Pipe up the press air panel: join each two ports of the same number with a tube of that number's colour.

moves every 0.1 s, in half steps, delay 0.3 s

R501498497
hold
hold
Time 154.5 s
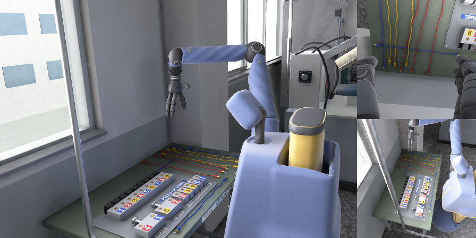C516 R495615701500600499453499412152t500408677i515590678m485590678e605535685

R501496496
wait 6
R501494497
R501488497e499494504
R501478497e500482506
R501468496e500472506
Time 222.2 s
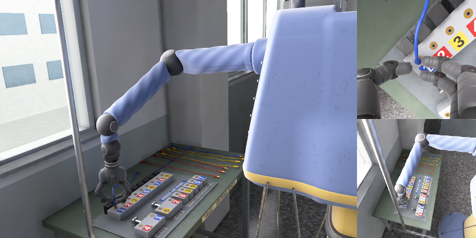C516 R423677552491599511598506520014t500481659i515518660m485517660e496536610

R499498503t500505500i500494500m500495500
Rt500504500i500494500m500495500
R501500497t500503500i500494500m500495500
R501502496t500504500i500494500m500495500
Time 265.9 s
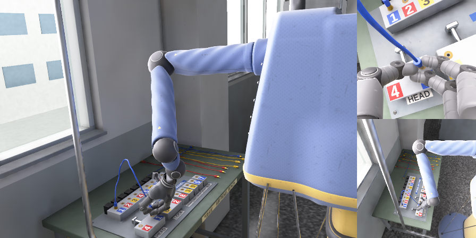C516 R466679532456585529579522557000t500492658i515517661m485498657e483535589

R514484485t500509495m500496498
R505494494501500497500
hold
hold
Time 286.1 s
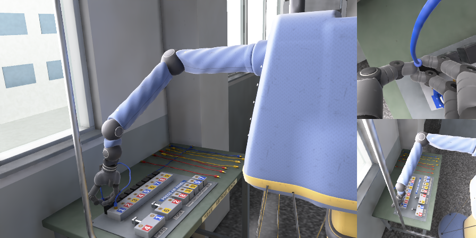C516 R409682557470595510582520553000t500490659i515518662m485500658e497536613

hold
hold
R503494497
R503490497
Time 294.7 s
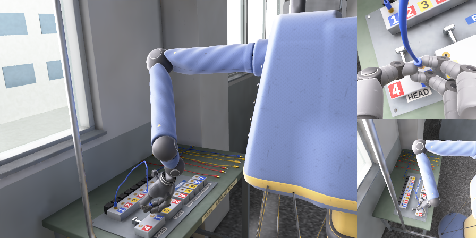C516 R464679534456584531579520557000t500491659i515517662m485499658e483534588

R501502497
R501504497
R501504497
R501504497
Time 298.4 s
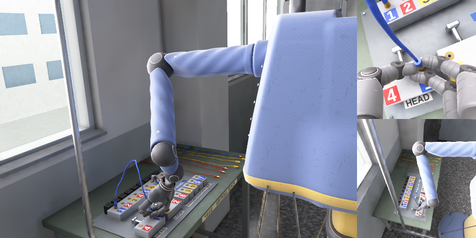C516 R463683534456584531579520557000t500492658i515517661m485498657e483537588

R528466475499500496500t500515489i500485494m500494496
R530468474498502494500t500511493i500488495m500496498
R526474477t500510493i500488495m500497498
R515484487499500498500t500512492i500486494m500495497
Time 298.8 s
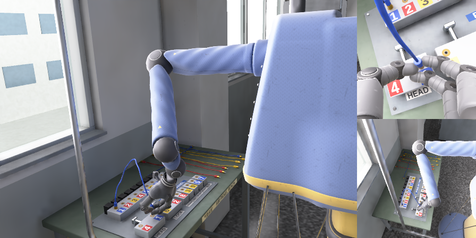C516 R467677531457585530579520557000t500492658i515517662m485498657e482533586

Rt500510493i500488495m500496497
hold
Rm500496498
hold
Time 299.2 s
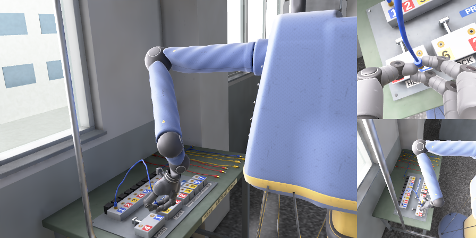C516 R471674528459586529580519557000t500492659i515517662m485499658e482531584

hold
R494502502
R483510512503500501500
R475516520505500503500e503508510
R470518524506500505500e504510511
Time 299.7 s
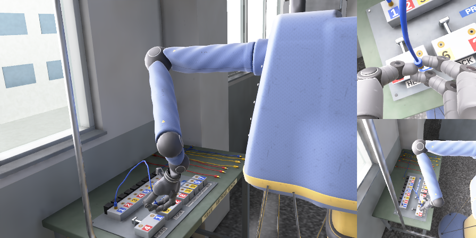C516 R470674528459586529580519557000t500492659i515517662m485499658e482531585

R474518518t500511492i500487494m500495497e507512515
R486518509t500514491i500485494m500494496
R496514501t500513491i500486494
R499504498501500502500t500510493i500488495m500496498
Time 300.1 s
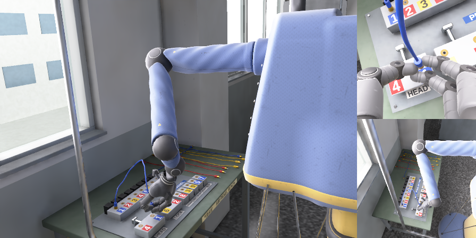C516 R464678533457585532580519557000t500492659i515517662m485499658e482533586

R501506497
R501504497
R501504497
R501504497
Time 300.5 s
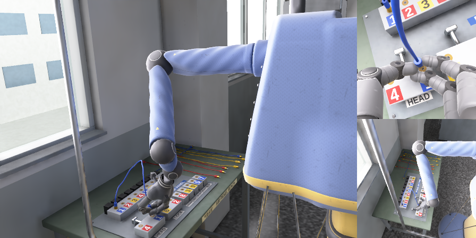C516 R463681534457584532580519557000t500492659i515518662m485499658e482536586

R501504497
R501504496
R501504497
R504502501
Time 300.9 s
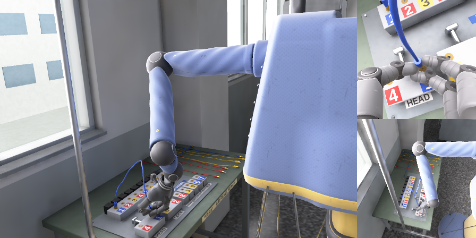C516 R463682534457584532580519557000t500492659i515518662m485499658e482537586

R504502499t500511492i500487494m500495497
R501504496t500514491i500485493m500493496
R501504496t500516489i500483492m500492495
R503504497t500517487i500482491m500490493
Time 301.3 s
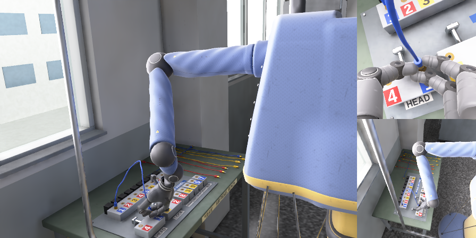C516 R463683534457584532580519557000t500492659i515517662m485499658e482537586

R504506499t500519485i500480490m500489492
Rt500521484i500478489m500487491
R501504497m500488491
hold
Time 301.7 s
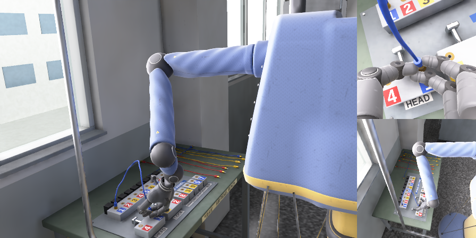C516 R463684534457584532580519557000t500492658i515517662m485498657e482538586

hold
hold
hold
hold
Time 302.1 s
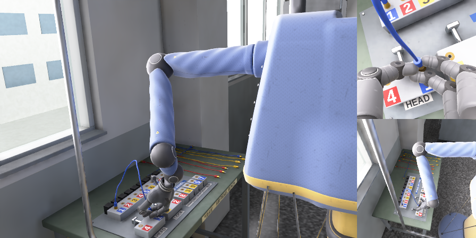C516 R463684534457584532580519557000t500492658i515517662m485498657e482538586

hold
hold
hold
hold
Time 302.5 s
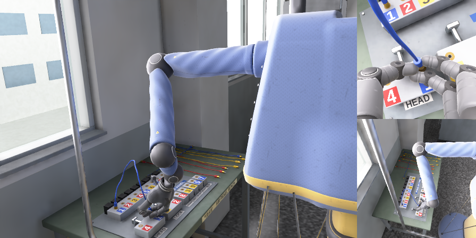C516 R463684534457584532580519557000t500492658i515517662m485498657e482538586

hold
hold
hold
hold
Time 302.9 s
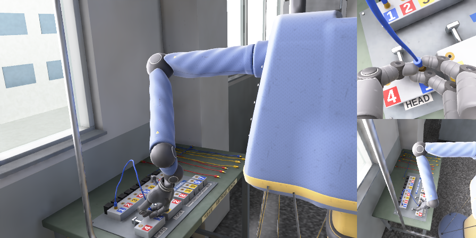C516 R463684534457584532580519557000t500492658i515517662m485498657e482538586

hold
hold
hold
hold
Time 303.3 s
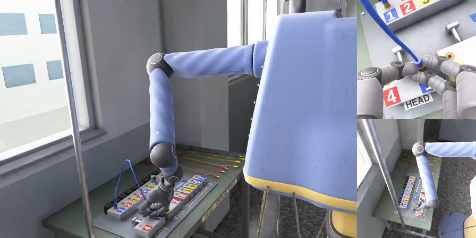C516 R463684534457584532580519557000t500492658i515517662m485498657e482538586

hold
hold
hold
hold
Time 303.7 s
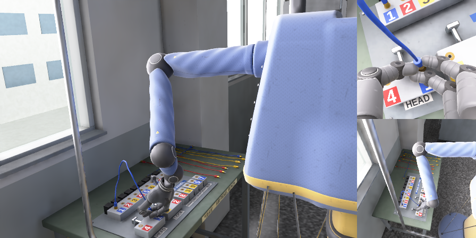C516 R463684534457584532580519557000t500492658i515517662m485498657e482538586

hold
hold
R501496497
R503490495
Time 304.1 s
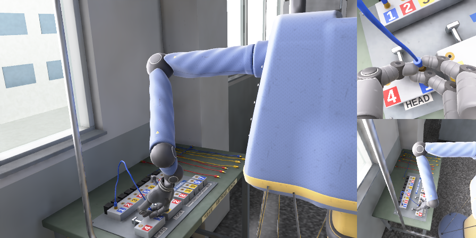C516 R463684534457584532580519557000t500492658i515517662m485498657e482538586

R506482492500500500500
R513476488499500498500t500518487i500481491m500490494
R521470481497500499500t500515489i500483492m500493495
R528466477497500497500t500512492i500486494m500495497
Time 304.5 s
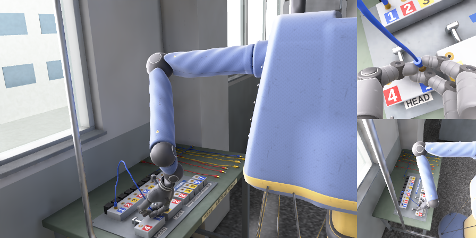C516 R463682534457584532580519557000t500492658i515517662m485498657e482537586

R528468475497500497500t500510494i500489496m500497498
R524474478497500497500
R513484488t500510493i500488495
R505494494
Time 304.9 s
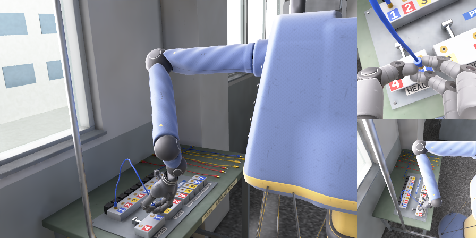C516 R469675530459586530580519557000t500492659i515517663m485499657e482532585

hold
hold
hold
hold
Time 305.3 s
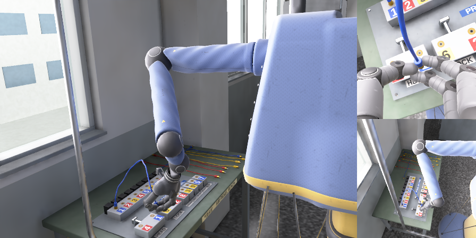C516 R471674528459587529580518557000t500492659i515518663m485499658e482531584

hold
hold
hold
hold
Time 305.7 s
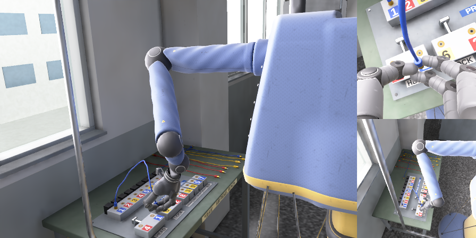C516 R471674528459587529580518557000t500492659i515518663m485499658e482531584

hold
R501482497e501482502
R501462496e499442490
R502440493494500494500e507408502
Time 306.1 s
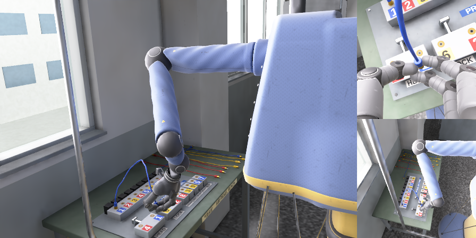C516 R471674528459587529580518557000t500492659i515518663m485499658e482531584

R506424492490502486500t500511492i500487494m500495497e527404540
R512400492485502479500t500513491i500485493m500494496e551406583
R512378492480500475500t500516489i500483492m500492495e571400608
R510372493477502474500t500517487i500481490m500490493e581406611
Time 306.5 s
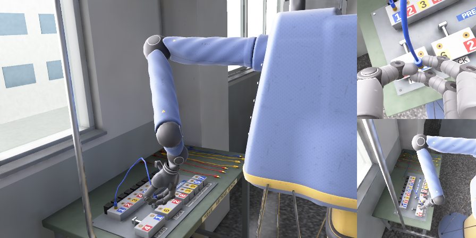C516 R471662527464589526581517556000t500492659i515518663m485499658e483514585

R506370498477506474500t500519485i500479489m500489492e586414603
R488382516478522476500t500521483i500478488m500487491e589430598
R468400539478542477500
R453440563485558484500i500477488
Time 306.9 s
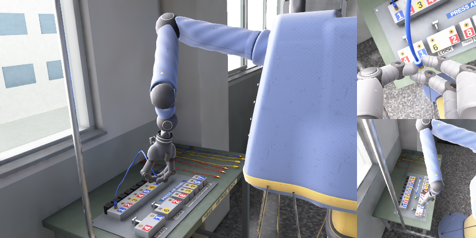C516 R474636527481597513585510552000t500492659i515517663m485499657e499493606

R439476580491568492500
R434496585497572497500
R436500585499570498500e524522537
R436500585497570499500e523520533
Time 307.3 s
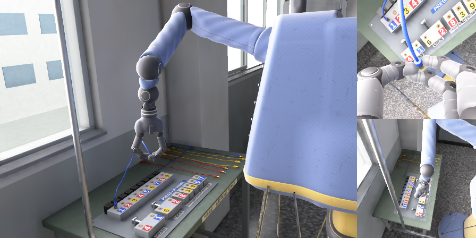C516 R465622540496600505599504512000t500492659i515517662m485498657e513488622

R438500584498570501500
R437500587500570500500
R437502587500570500500
R439502586499570503500e510530520
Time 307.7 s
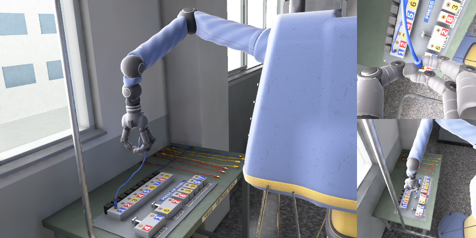C516 R450622559500600504591502459000t500492659i515517662m485498657e519493629

R439500586499570503500e509524516
R439500586501570502500
R441502585501570502500
R450504581501568504500
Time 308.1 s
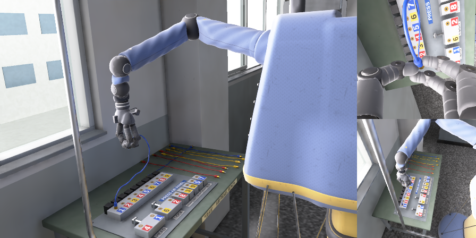C516 R436623579502600501556500417000t500492659i515517662m485498657e521498634

R457510576499568504500
R468516571500568506500
R480522565500568506500e512540519
R491530557500568506500e517540522
